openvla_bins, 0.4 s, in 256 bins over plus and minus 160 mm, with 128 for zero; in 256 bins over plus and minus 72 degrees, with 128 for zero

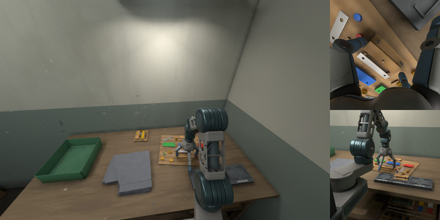R 164 340 840, 0 85 52, -100 0 -1, 123, tips 0 -71 157, 124 0 138, 0 71 157, -124 0 138. Base. Camera 772, 0 -85 -52

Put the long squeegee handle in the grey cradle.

129 132 131 128 128 128 196 128 128 128 128 128 128 128 128 128 128 128 128 128 128 128
